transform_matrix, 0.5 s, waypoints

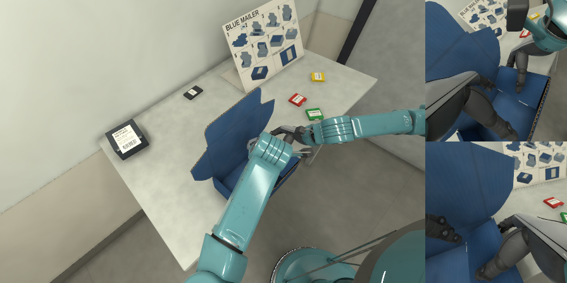R 510 -106 56, 22 63 -74, 76 -59 -27, 96, tips 16 -8 123, 21 108 123, 4 107 125. L 480 -14 108, -18 -4 -98, -89 42 15, 96, tips 15 12 123, 21 -105 124, 4 -107 125. Base. Camera 319 256 675, 48 -32 -82, -66 -75 -10
right matrix: 0.610 0.761 0.221 0.510 0.506 -0.590 0.629 -0.106 0.609 -0.272 -0.745 0.056; gripper: 0.096; thumb: 0.016 -0.008 0.123; index: 0.021 0.108 0.123; middle: 0.004 0.107 0.125
left matrix: -0.408 -0.894 -0.184 0.480 -0.906 0.422 -0.041 -0.014 0.115 0.150 -0.982 0.108; gripper: 0.096; thumb: 0.015 0.012 0.123; index: 0.021 -0.105 0.124; middle: 0.004 -0.107 0.125
base: 0.000 0.000 0.000

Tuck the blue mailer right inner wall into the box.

right matrix: 0.608 0.762 0.223 0.510 0.508 -0.589 0.628 -0.106 0.610 -0.269 -0.745 0.055; thumb: 0.014 -0.008 0.123; index: 0.021 0.106 0.124; middle: 0.004 0.107 0.126
left matrix: -0.407 -0.895 -0.184 0.479 -0.906 0.422 -0.044 -0.043 0.117 0.148 -0.982 0.083; index: 0.021 -0.106 0.124
